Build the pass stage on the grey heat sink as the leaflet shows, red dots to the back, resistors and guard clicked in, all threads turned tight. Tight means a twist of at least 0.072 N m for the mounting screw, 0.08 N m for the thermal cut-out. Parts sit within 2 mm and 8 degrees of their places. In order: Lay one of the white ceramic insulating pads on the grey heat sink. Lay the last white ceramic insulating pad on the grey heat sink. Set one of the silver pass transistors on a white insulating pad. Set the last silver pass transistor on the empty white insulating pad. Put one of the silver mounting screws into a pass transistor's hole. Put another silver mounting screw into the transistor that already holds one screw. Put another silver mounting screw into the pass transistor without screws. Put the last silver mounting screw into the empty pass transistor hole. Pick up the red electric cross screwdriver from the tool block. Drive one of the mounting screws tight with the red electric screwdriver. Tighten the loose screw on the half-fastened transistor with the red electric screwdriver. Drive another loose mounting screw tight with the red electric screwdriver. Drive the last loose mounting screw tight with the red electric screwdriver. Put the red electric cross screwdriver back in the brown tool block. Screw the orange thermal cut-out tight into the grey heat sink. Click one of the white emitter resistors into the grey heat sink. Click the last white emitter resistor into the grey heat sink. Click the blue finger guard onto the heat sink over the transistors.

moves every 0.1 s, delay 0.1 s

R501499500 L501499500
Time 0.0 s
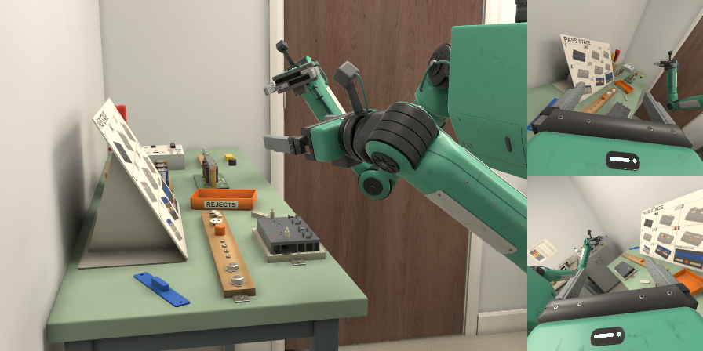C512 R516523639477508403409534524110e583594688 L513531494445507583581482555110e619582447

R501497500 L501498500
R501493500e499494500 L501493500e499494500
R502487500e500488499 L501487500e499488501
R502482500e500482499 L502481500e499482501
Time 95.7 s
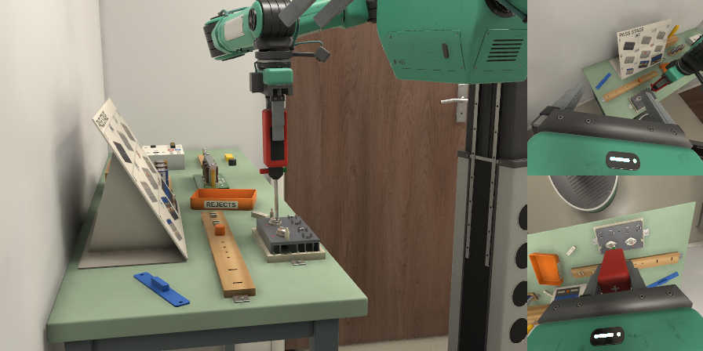C512 R506543546501600500518500402042e480495635 L513491475432564534545500589110e627508455

hold
R500506502
hold
R500507502
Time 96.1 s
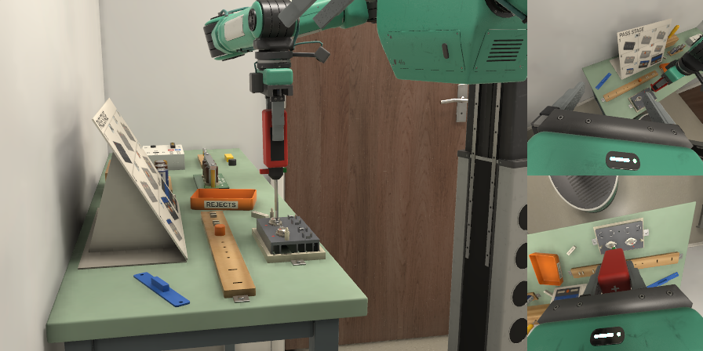C512 R506543546501600500518500402042e480495635 L513491474432564534545500589110e627509455

hold
hold
hold
R500507502
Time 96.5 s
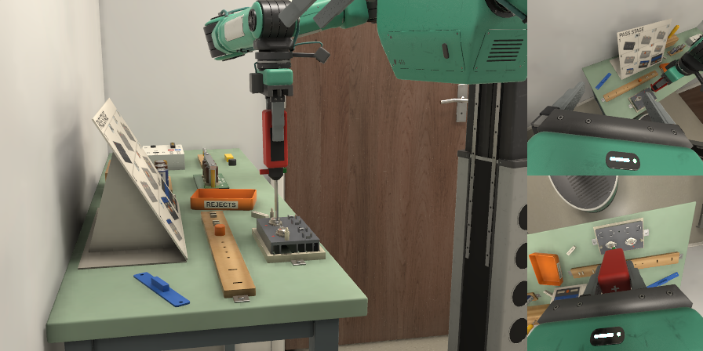C512 R506543546501600500518500402042e480495635 L513491474432564534545500589110e627509455

hold
R500507502
hold
hold
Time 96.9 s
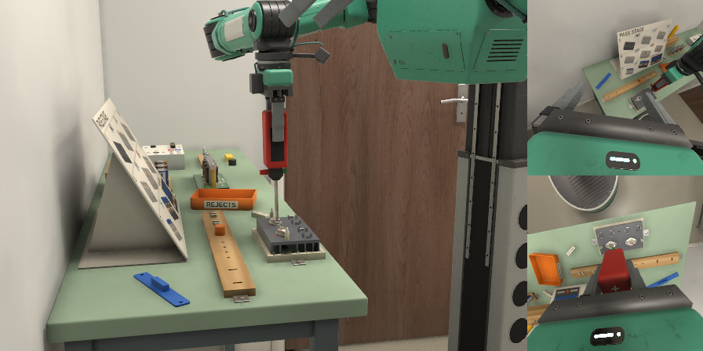C512 R506543546501600500518500402042e480495635 L513491474432564534545500589110e627509455

R500507502
hold
hold
hold
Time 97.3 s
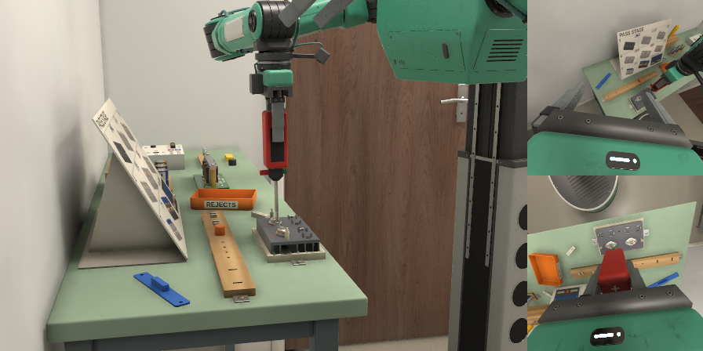C512 R506543546501600500518500402042e480495635 L513491474432564534545500589110e627509455

hold
hold
hold
hold
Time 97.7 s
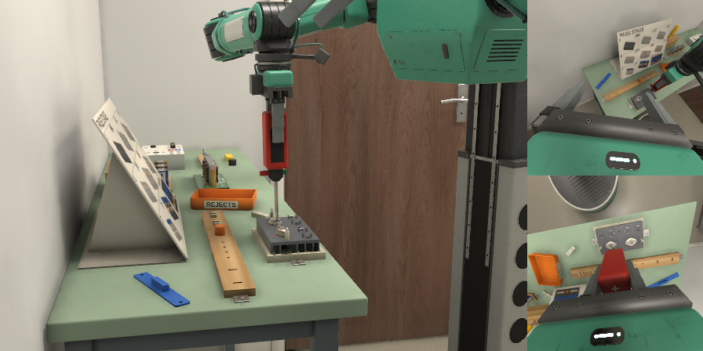C512 R506544546501600500519500402042e480495635 L513491474432564534545500589110e627509455

hold
hold
hold
hold
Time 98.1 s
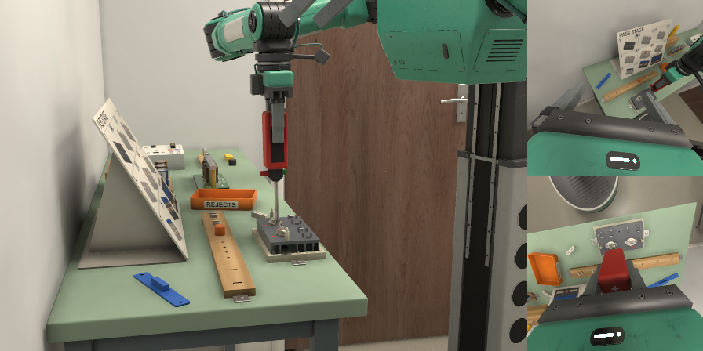C512 R506544546501600500519500402042e480495635 L513491474432564534545500589110e627509455

hold
R500506501
hold
hold
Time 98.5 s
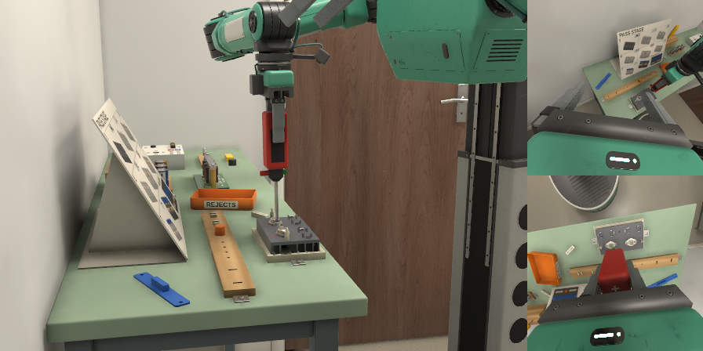C512 R506544546501600500520500402042e480495636 L513490475432564534545500589110e627509455

hold
hold
R500504502500501501500
R500503502500499501500
R500501502500498500500
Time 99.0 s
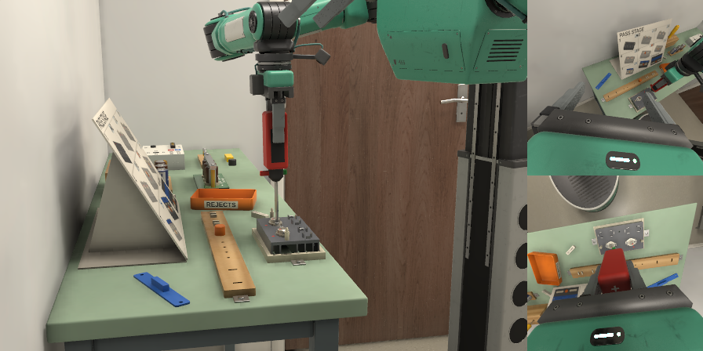C512 R506544546501600500520500402042e480495635 L513491474432564534545500589110e627509455

R500499502500497500500
R500495502
R501490501
R502488495500501501500
